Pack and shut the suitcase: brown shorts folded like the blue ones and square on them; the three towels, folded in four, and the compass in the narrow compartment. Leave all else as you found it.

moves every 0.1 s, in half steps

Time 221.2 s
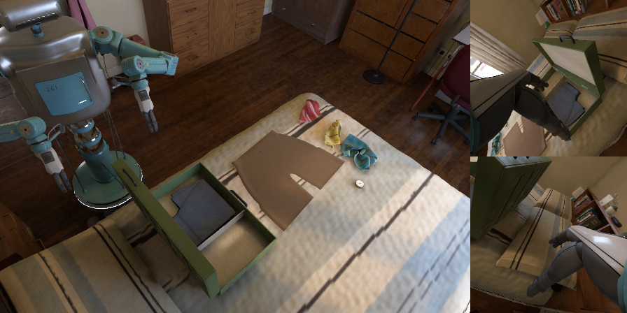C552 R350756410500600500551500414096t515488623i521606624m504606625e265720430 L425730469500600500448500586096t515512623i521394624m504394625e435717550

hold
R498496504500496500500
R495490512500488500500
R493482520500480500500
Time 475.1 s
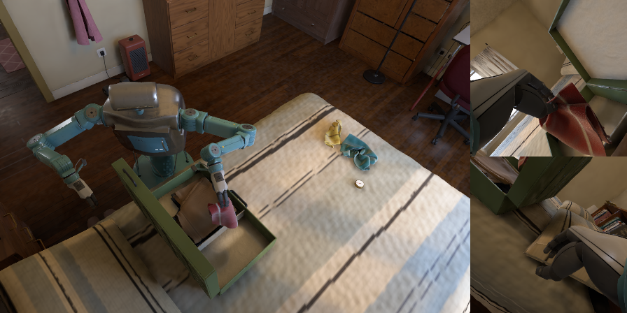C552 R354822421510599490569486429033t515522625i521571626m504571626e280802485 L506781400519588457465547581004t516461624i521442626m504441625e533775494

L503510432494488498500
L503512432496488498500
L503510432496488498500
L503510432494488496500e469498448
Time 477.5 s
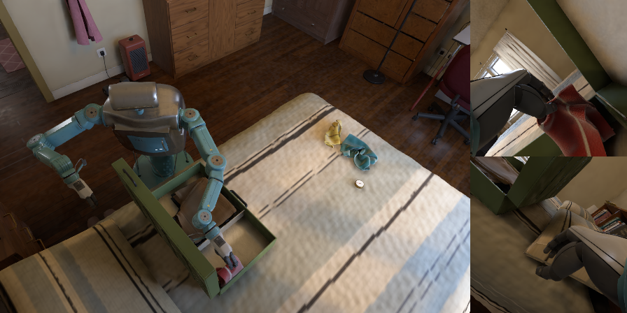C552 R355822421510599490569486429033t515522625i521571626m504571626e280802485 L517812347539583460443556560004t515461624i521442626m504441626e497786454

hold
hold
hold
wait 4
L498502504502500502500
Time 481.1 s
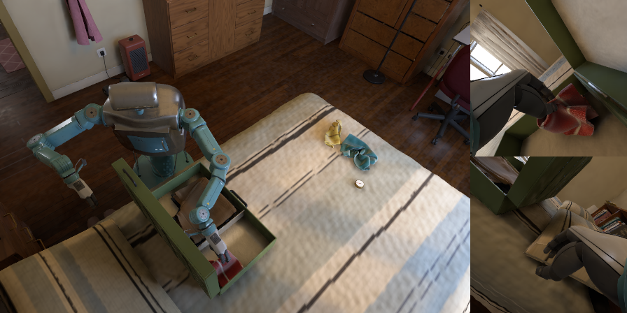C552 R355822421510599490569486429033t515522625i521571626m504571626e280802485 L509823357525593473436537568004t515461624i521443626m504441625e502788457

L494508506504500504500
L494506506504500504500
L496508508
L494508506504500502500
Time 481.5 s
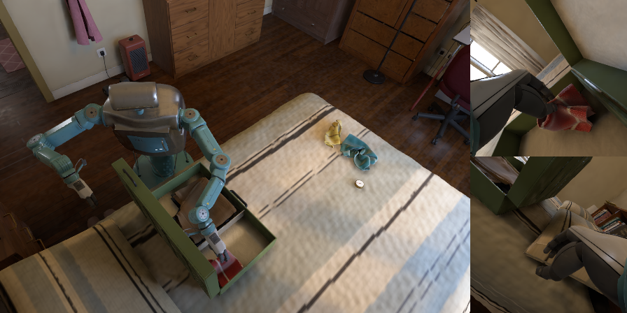C552 R354822421510599490569486429033t515522625i521571626m504571626e280802485 L508825359523594476435533568004t515462624i521443626m504441625e503788458

L494508506504500504500
L494508506504500504500
L496508506504500504500
L496508506504500504500
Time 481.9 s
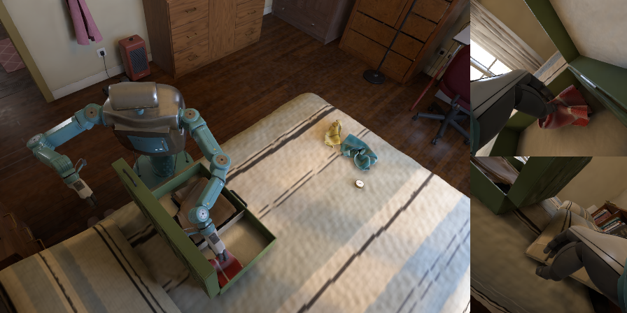C552 R354822421510599490569486429033t515522625i521571626m504571626e280802485 L506826360520596479434529569004t515462624i521443626m504441625e503789458

L496508506504500504500
L494508506
L494506506504500502500
L496506506504500504500
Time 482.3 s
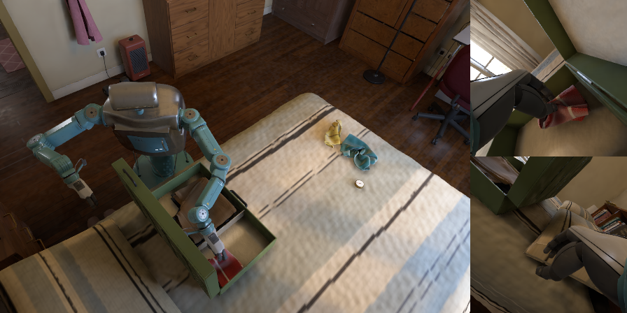C552 R354822421510599490569486429033t515522625i521571626m504571626e280802485 L505828361518597481433526570004t515462624i521443626m504442625e503789458

L496506506504500504500
L496508506504500504500
L494508506504500504500
L496508506504500504500
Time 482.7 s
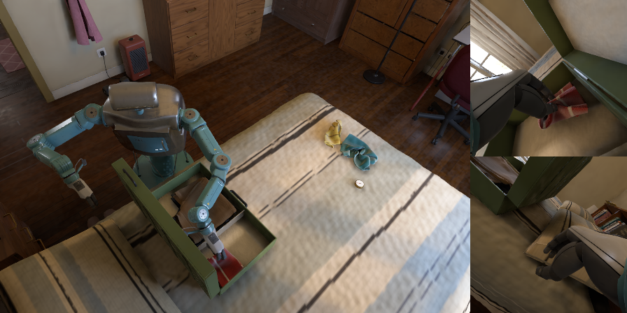C552 R354822421510599490569486429033t515522625i521571626m504571626e280802485 L504830363515598484433522571004t515462624i521444625m504442625e503789458

L496508506504500504500
L496508506506500504500
L494508508
L494508508504500504500
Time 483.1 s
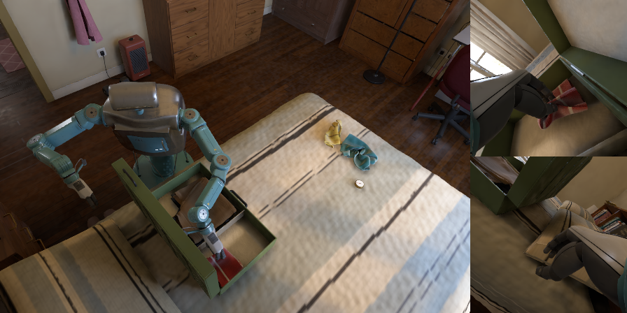C552 R354822421510599490569486429033t515522625i521571626m504571626e280802485 L503831364512598487432518571004t515462624i521444625m504442625e503790458

L496508506504500504500
L496508506504500504500
L494508506504500504500
L496508506506500504500
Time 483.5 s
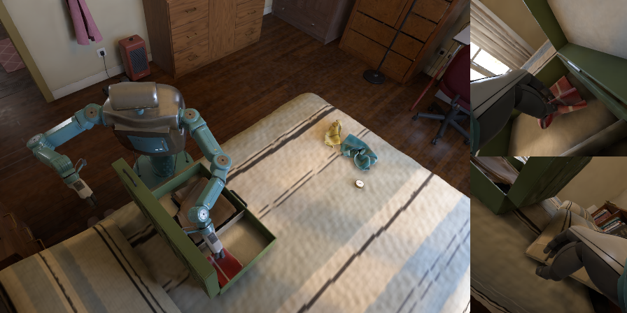C552 R354822421510599490569486429033t515522625i521571626m504571626e280802485 L502833365510599489432515572004t515462624i521444625m504442625e503790458

L496506506
L496506506504500504500
L496508506504500504500
L494508506504500504500
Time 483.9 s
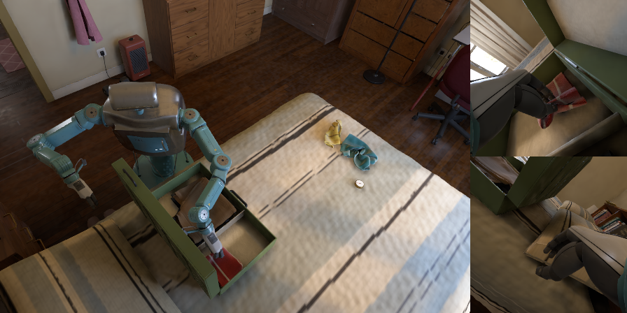C552 R355822421510599490569486429033t515522625i521571626m504571626e280802485 L500835367507600493431510572004t515462624i521444625m504442625e503791458

L494508506504500504500
L496508506506500504500
L496508506506500504500
L494508506504500504500
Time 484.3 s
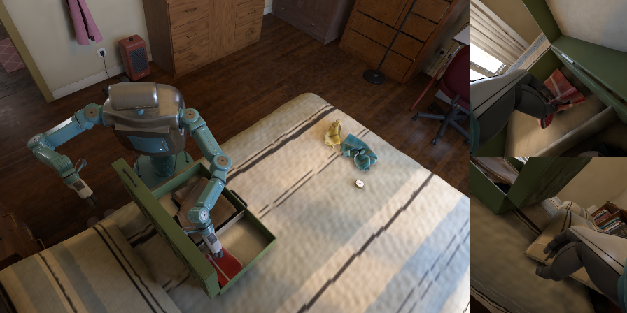C552 R354822421510599490569486429033t515522625i521571626m504571626e280802485 L499836368504600496431506572004t515462624i521444625m504442625e503791458

L494506506504500504500
L496504504
L498502502
hold
hold
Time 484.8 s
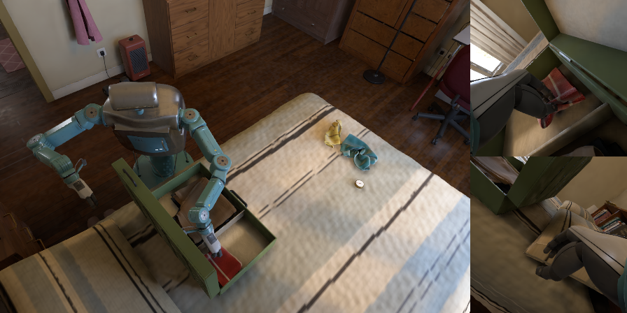C552 R354822421510599490569486429033t515522625i521571626m504571626e280802485 L498837369502600497431503572004t515462624i521444625m504442625e503791458

hold
hold
L500504500502500502500e500494498
L498508500504500502500
L496508500504500504500
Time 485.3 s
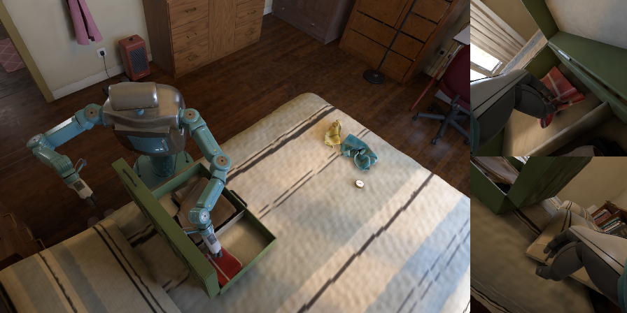C552 R355822421510599490569486429033t515522625i521571626m504571626e280802485 L498839369501600499431501572004t515462624i521444625m504442625e503791458

L494510500504500504500
L496510500504500504500
L494510500506500504500
L494510500506500504500
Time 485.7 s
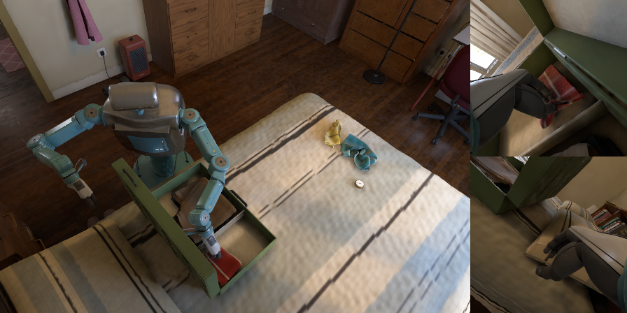C552 R355822421510599490569486429033t515522625i521571626m504571626e280802485 L497840369498600502431497572004t515462624i521444625m504442625e501791457

L496510500504500504500
L496512500504500504500
L496512500506500504500
L496508500
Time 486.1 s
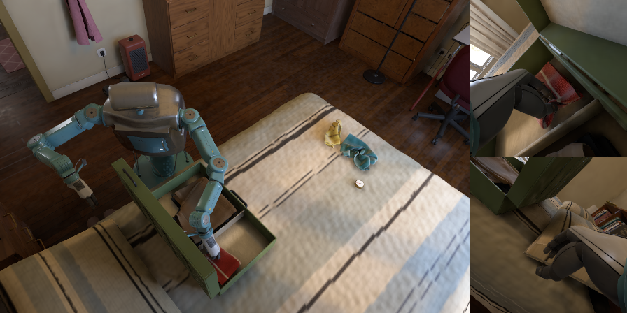C552 R354822421510599490569486429033t515522625i521571626m504571626e280802485 L496843369494600506431492572004t515462624i521444625m504442625e499792456

L498504502502500502500
hold
L500502500
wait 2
Lt499506500i500496500m500496499
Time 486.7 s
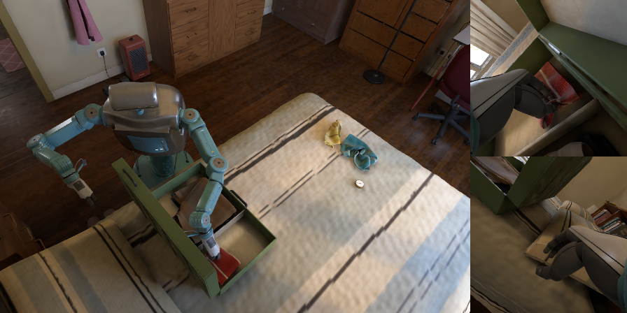C552 R354822421510599490569486429033t515522625i521571626m504571626e280802485 L496843369494600506431491572004t515462624i521444625m504442625e499792456

hold
hold
Li500496500m500495500
Li500496500m500495501
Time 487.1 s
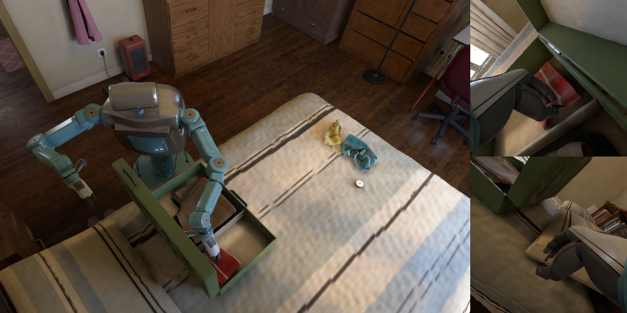C552 R354822421510599490569486429033t515522625i521571626m504571626e280802485 L496843369494600506431491572014t514468624i521441625m504438624e499792456

Lm500494501
Li500496500m500494501
Li500496500m500494501
Li500495500m500494501
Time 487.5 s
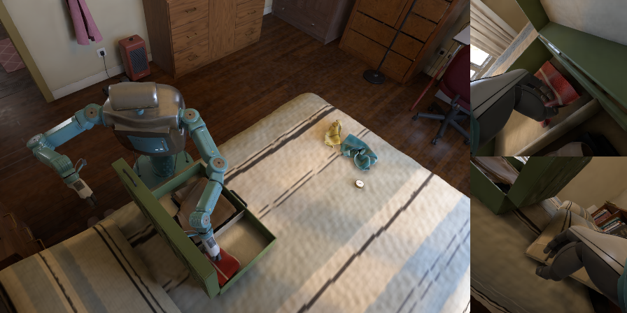C552 R354822421510599490569486429033t515522625i521571626m504571626e280802485 L496843369494600506431491572018t514468624i521437625m504433624e499792456

Li500494501m500494501
Li500494501m500494501
Li500494500m500495500
Li500495500
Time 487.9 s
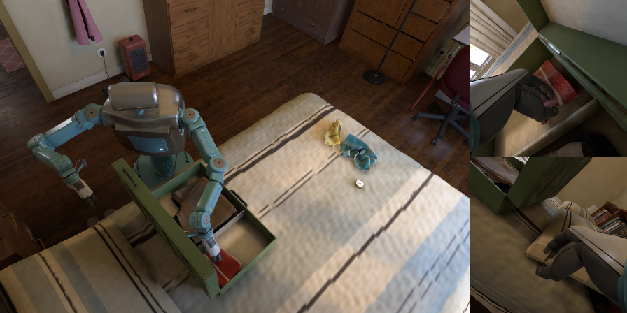C552 R354822421510599490569486429033t515522625i521571626m504571626e280802485 L496843369494600506431491572025t514468624i521430625m504426625e499792456

Li500494500
Li500495500
L500498500t501508500i500503500m500506500
L502486500m500507500
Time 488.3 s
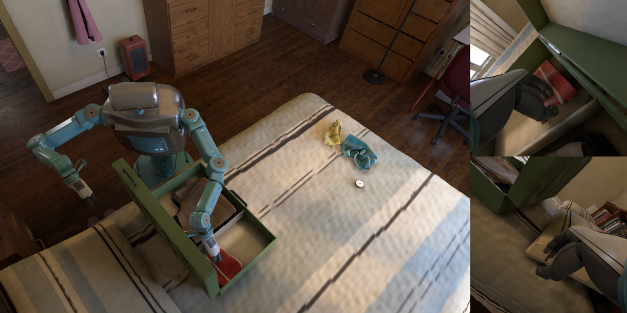C552 R354822421510599490569486429033t515522625i521571626m504571626e280802485 L496843369494600506431491572029t514470624i521427625m504425625e499792456

L502470498498500498500i500505500m500507500
L504450496m500503500
L504436496498500498500i500500501m500500501
L506432500498502498500m500498500
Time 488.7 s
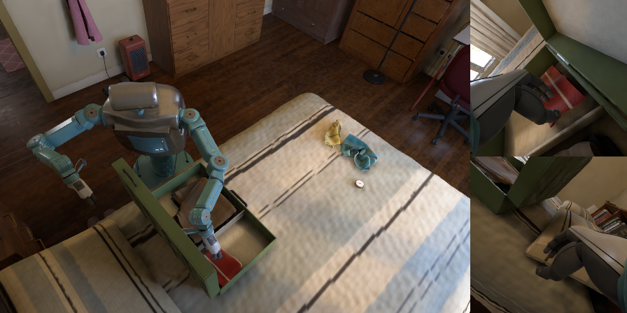C552 R354822421510599490569486429033t515522625i521571626m504571626e280802485 L496835369495600505431493572030t515476624i521431625m504432625e499788456

L506434504496502496500i500499500
L509442520494506496500m500499500e535474520
L512450539494510496500
L516452549496514498500
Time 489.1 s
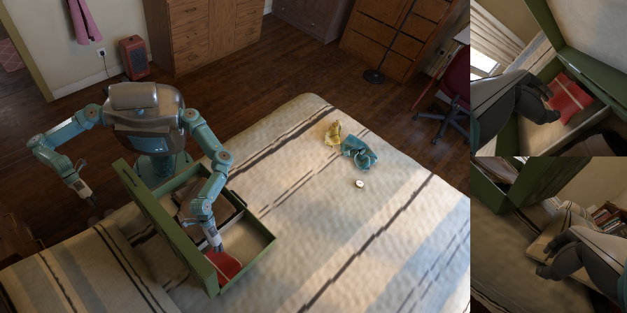C552 R354822421510599490569486429033t515522625i521571626m504571626e280802485 L498821373498600501434498575031t515476624i521430625m504430625e507783460

L514456551496514498500
L514454551496514498500
L514454551494514498500
L514454549494514496500
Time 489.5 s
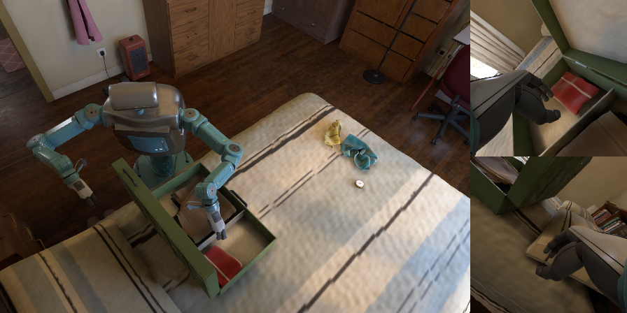C552 R355822421510599490569486429033t515522625i521571626m504571626e280802486 L501811383500600497443502582031t515476624i521430625m504430625e518781469

L514454549496514496500
L514454549496514498500
L516454549496512498500
L516454549496512496500
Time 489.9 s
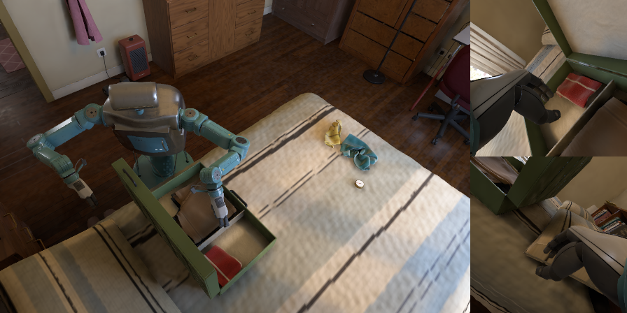C552 R355822421510599490569486429033t515522625i521571626m504571626e280802486 L505801394503600493451508587031t515476624i521430625m504430625e525779479

L514454549496514496500
L514454551494514498500
L514456549494514498500
L512464541496512498500
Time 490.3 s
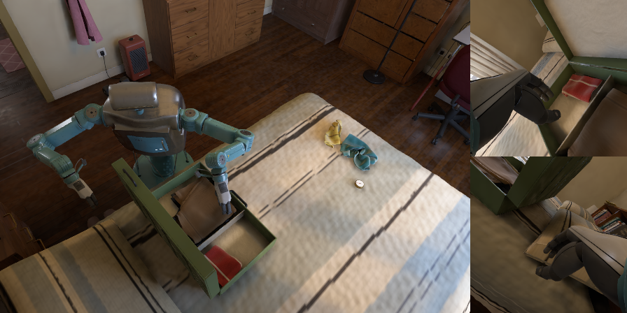C552 R355822421510599490569486429033t515522625i521571626m504571626e280802485 L508791404505599488460513591031t515476624i521430625m504430625e531777489

L509472528498508498500
L505484516
hold
hold
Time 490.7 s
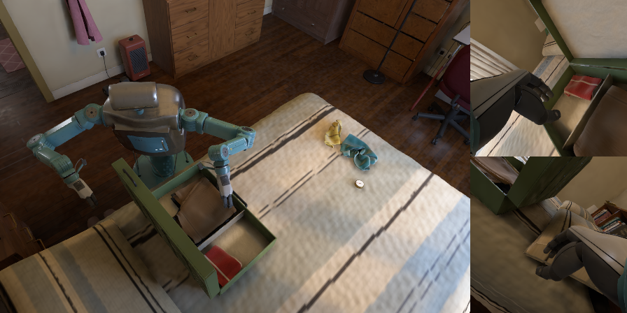C552 R354822421510599490569486429033t515522625i521571626m504571626e280802485 L509787408505599487464514592031t515476624i521430625m504430625e532776492

hold
L504510492500508500500t501506500i500494500m500494500
L511522485500516500500
L517534477500522500500
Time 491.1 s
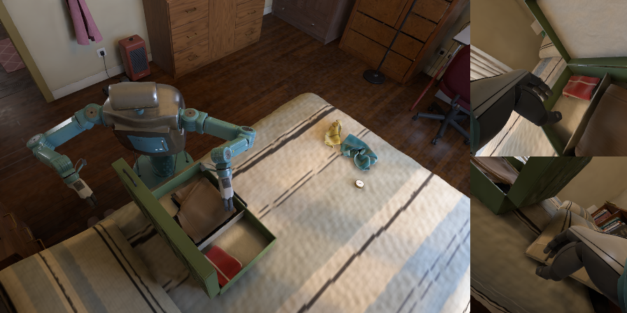C552 R354822421510599490569486429033t515522625i521571626m504571626e280802485 L510790407505599487469514594039t515480624i521426625m504426625e533777493

L519540471498528500500
L524542467498530500500t500501500
L526544467498530502500
L524544469498530502500e502504504
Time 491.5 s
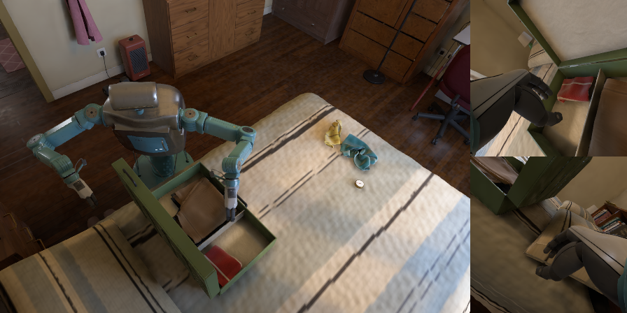C552 R355822421510599490569486429033t515522625i521571626m504571626e280802485 L514799400501599486489514598043t515482624i521424625m504424625e534780495

L524542469496530500500
L524542469496530500500
L522544467498530500500
L522544467498530500500
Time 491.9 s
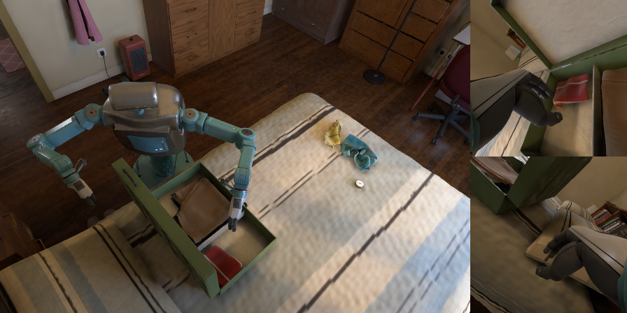C552 R355822421510599490569486429033t515522625i521571626m504571626e280802485 L520809392497599484514516598043t515482624i521424625m504424625e533781493

L520546465498530500500
L512554457498530500500
L503562448498530500500
L497566444500530498500
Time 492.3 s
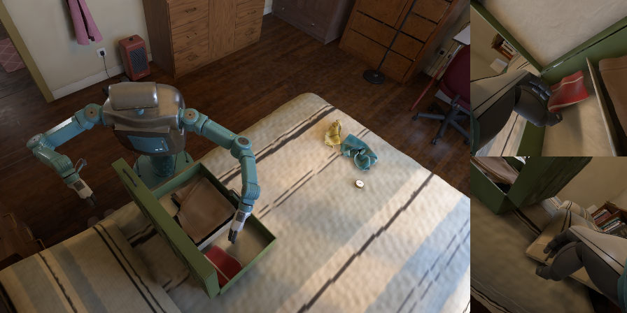C552 R354822421510599490569486429033t515522625i521571626m504571626e280802485 L521821383493599484535517592043t515482624i521424625m504424625e528786483

L497564444500530498500
L498554454498524498500
L500540466498518498500
L501522482
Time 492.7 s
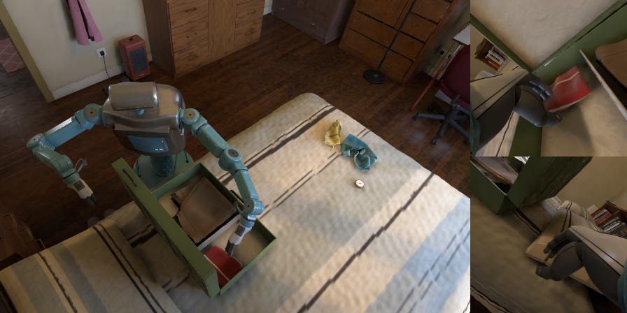C552 R355822421510599490569486429033t515522625i521571626m504571626e280802485 L521830374491598485549517585043t515482624i521424625m504424625e514789467

L500508494
L504502500500500500500
hold
hold
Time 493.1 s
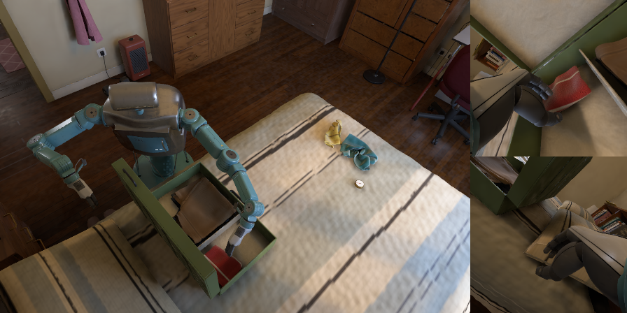C552 R355822421510599490569486429033t515522625i521571626m504571626e280802485 L521831373491598485550518585043t515482624i521424625m504424625e512788464

L498508496498498496500
L496520492496496494500
L493532490492494492500
L489538485491494490500
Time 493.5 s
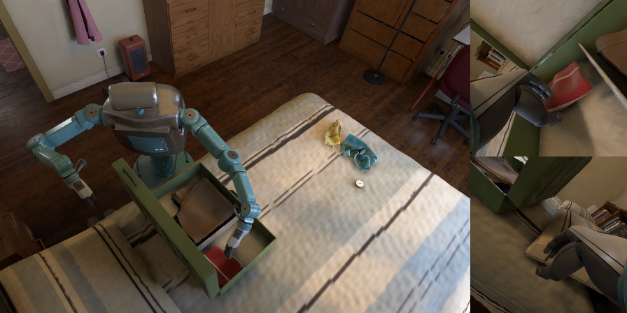C552 R354822421510599490569486429033t515522625i521571626m504571626e280802485 L520836372496598481549518586043t515482624i521424625m504424625e514791466

L489540485491494488500
L487540483491494488500
L491534488491496490500
L493526490492498494500e504508506
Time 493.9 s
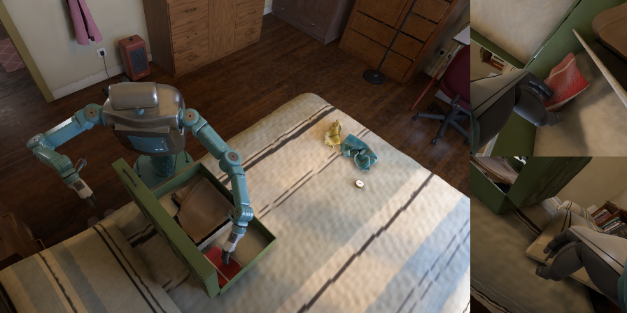C552 R354822421510599490569486429033t515522625i521571626m504571626e280802485 L518844368505597475547520586043t515482624i521424625m504424625e515796469

L496514494496498496500e502500502
hold
hold
Li501499500
hold
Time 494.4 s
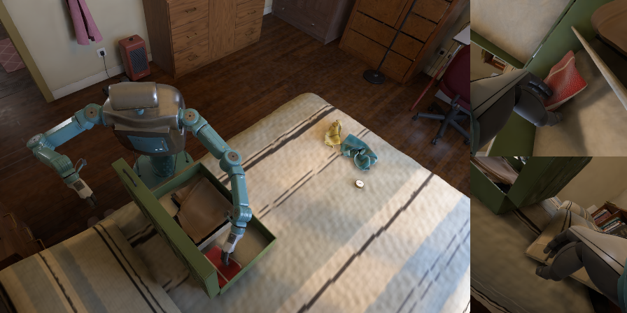C552 R354822421510599490569486429033t515522625i521571626m504571626e280802485 L517844368506596474547521586043t515482624i521424625m504424625e515796469

Lm499499500
hold
hold
Li500499501m500498501
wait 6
Li500500499
Lm501500500
Li499500499
hold
Lt500498500i500502500m500502500
Lt500495500i500504500m500505500
hold
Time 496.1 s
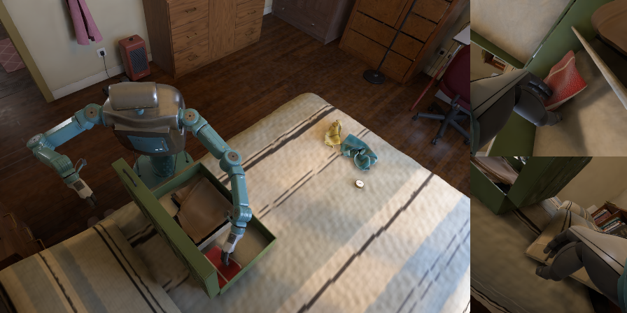C552 R354822421510599490569486429033t515522625i521571626m504571626e280802485 L517844368506596474547521586042t515482624i521424625m504424625e515796469

Lt500496500i500504500m500505500
Lt500496500i500504500m500505500
Lm500505500
Lt500496500i500504500m500505500
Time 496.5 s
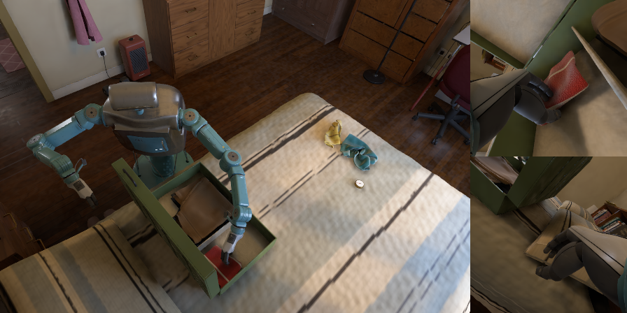C552 R354822421510599490569486429033t515522625i521571626m504571626e280802485 L517844367506596473547521586031t516476624i521429625m504430625e515796469

Lt500496500i500504500m500505500
Lm500505500
Lt499496500i500504500m500506500
Lt499496500i500504500m500506499
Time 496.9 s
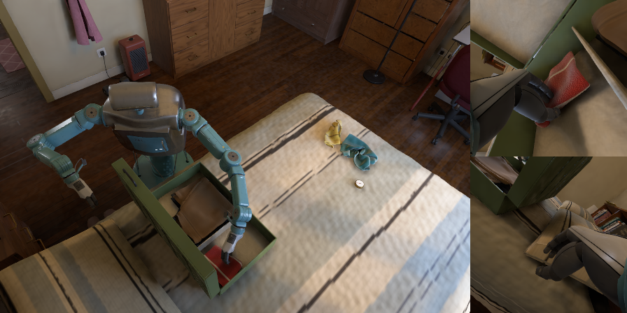C552 R354822421510599490569486429033t515522625i521571626m504571626e280802485 L517844367506596473547521586025t516472624i521432625m504434626e515796469

Lt500496500i500504500m500506499
Lt500496500i500504500m500506499
Lt500496500i500504500m500505500
Lt500496500i500504500m500505500
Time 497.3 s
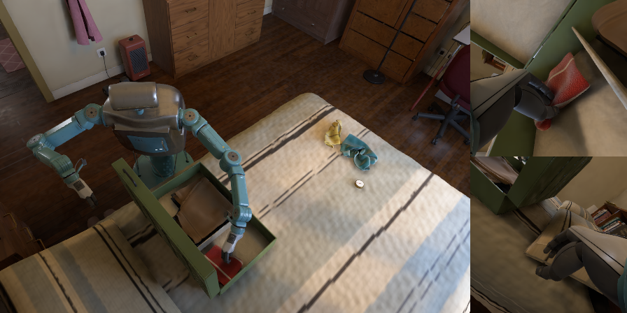C552 R354822421510599490569486429033t515522625i521571626m504571626e280802485 L517844367506596473547521586016t515468624i521436625m504439625e515796469

Lt500495500i500505500m500505500
Lt500494500i500506500m500506500
L502504504t500493499i500506499m500501499
Lt501493499i500507500
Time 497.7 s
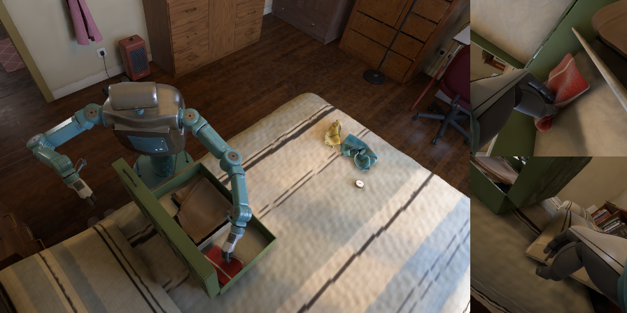C552 R354822421510599490569486429033t515522625i521571626m504571626e280802485 L517844368506596473547521586008t514465625i521441626m504441626e515796470

L502506502t501492499i500506500
Li500506500
Lt501498500i500508499m500501500
Li500509498
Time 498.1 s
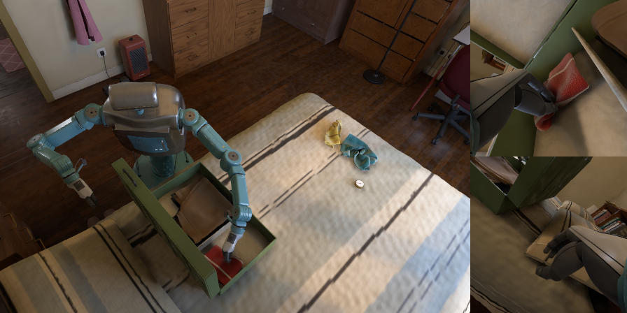C552 R354822421510599490569486429033t515522625i521571626m504571626e280802485 L517844368506596474547521586005t515463626i521446627m504440626e516796470

Lt501492498i500507498m500502500
Lt501485496i499508497m500504499
L502504502t502480494i499510496m500505498
Lm500505498
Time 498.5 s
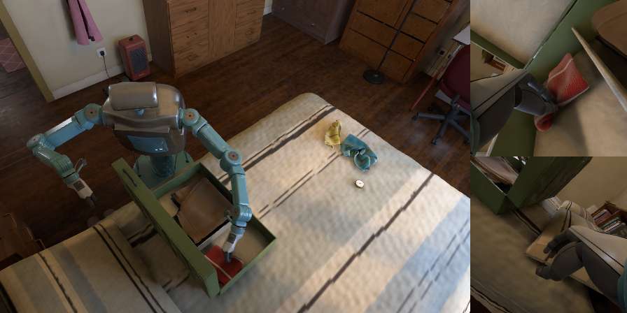C552 R354822421510599490569486429033t515522625i521571626m504571626e280802485 L517844368506596474547521586002t514463626i521449626m504442625e516796470

Lt503480493i499510496
Lm500503499
L500504500
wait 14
L498492498
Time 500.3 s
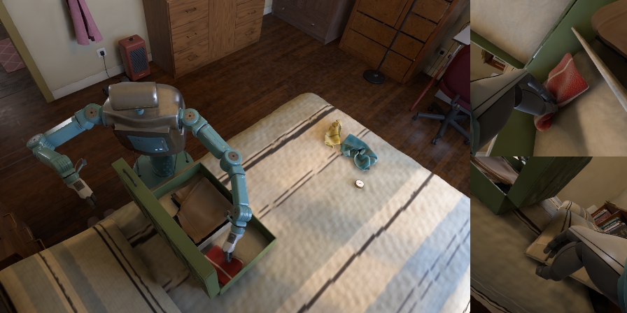C552 R354822421510599490569486429033t515522625i521571626m504571626e280802485 L517844368506596474547520586000t514463626i521449626m504446624e516796470

L496484494
L495472490500500502500
L491462488
L489458487
